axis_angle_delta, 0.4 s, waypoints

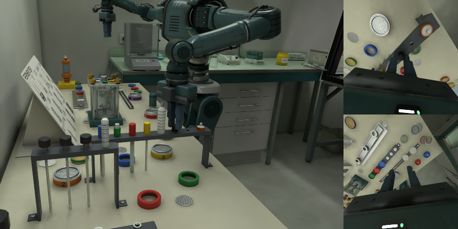R 359 -418 329, 0 0 -100, -53 -85 0, 34. L 289 571 152, 0 1 -100, -50 87 1, 17. Base. Camera 569 1323 449, -32 -89 -32, -95 32 5

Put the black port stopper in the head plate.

right position: 0.0 0.0 0.0
left position: 0.5 -2.1 3.5; rotation: -0.08 -0.48 -0.88 0.9; gripper: 0.0
base: 0.0 0.0 0.0
